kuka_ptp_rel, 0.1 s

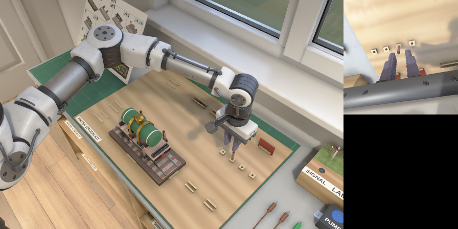R joints -14 96 100 91 -96 -80 -67, 713 -281 107, -1 1 -100, 17 99 0, 20. Torso joints 643. Base. Camera 236 -476 817, 49 44 -75, 62 -78 -5

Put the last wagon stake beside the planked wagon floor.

PTP_REL {A1 0.33, A2 -0.21, A3 0.04, A4 -0.54, A5 0.12, A6 0.01, A7 0.18}
